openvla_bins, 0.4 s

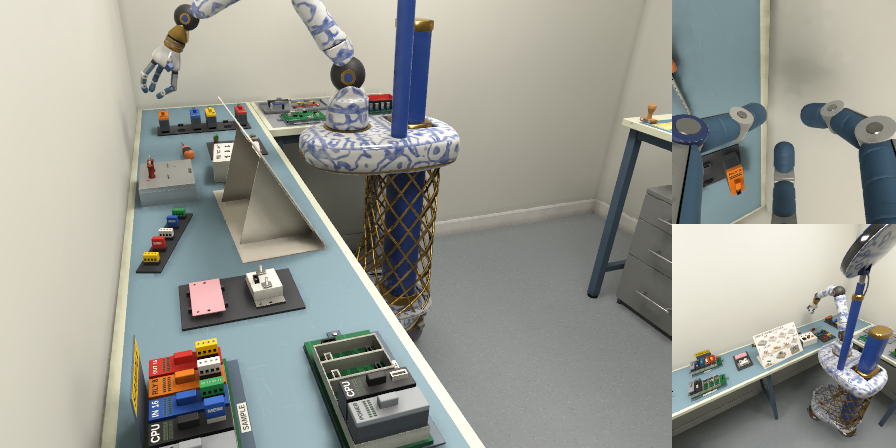R -578 -422 1632, -53 78 35, -84 -54 -7, 31, tips 0 -24 146, 20 12 146, -20 12 147. Base. Camera 578, 0 -89 -45

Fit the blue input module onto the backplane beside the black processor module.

129 125 135 130 128 124 57 128 128 128 128 128 128 128 128 128 128 128 128
